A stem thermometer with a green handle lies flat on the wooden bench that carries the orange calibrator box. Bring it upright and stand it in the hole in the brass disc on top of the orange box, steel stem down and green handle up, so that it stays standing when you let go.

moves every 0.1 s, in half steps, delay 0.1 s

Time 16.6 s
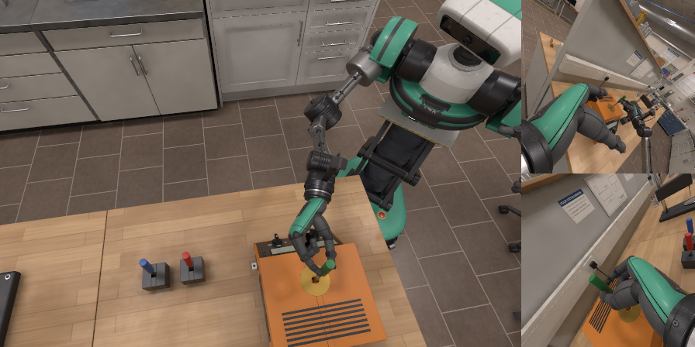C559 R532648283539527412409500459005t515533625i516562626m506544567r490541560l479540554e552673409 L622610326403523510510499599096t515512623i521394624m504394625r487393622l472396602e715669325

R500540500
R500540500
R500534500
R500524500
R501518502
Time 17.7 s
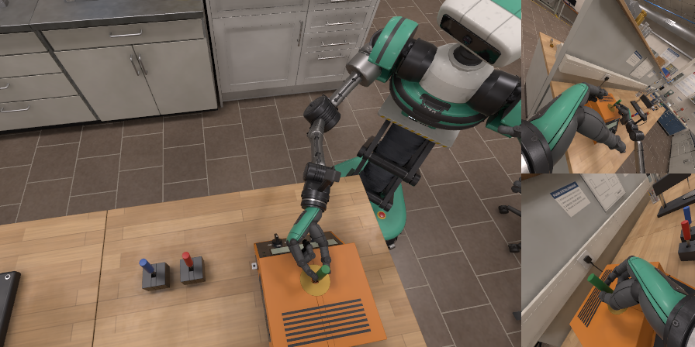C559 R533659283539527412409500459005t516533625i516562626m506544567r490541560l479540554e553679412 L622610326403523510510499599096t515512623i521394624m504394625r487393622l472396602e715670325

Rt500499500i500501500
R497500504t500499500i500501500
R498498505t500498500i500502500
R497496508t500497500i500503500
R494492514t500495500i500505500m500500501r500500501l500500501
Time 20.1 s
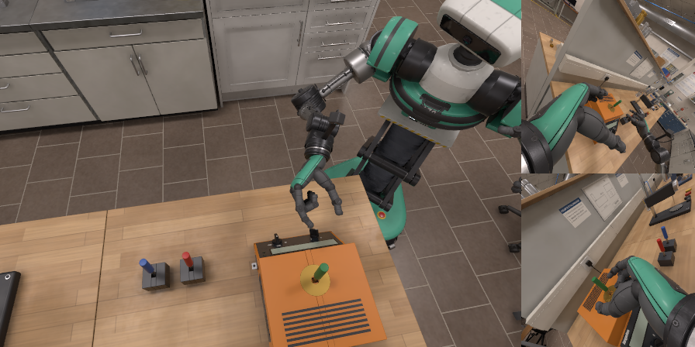C559 R534644308540527412409500459036t515512625i515582625m506544574r490540566l478539560e544682429 L622610326403523510510499599096t515512623i521394624m504394625r487393622l472396602e715669325

done
